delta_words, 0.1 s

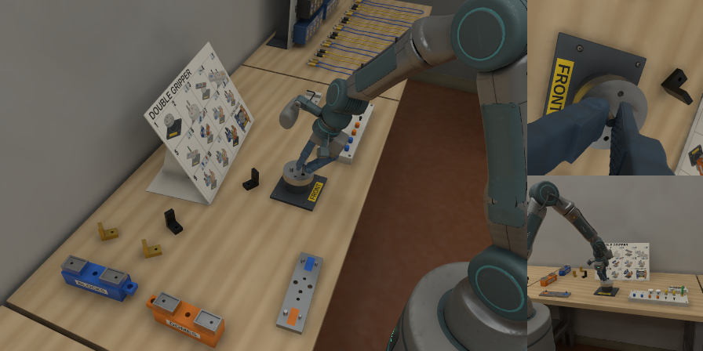R 124 733 853, -31 94 13, -86 -34 37, 8. Base. Camera 1695, 2 67 74, 100 -3 0

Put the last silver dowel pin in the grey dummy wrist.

R left 1 down 4 away 1 close 7 B500500500
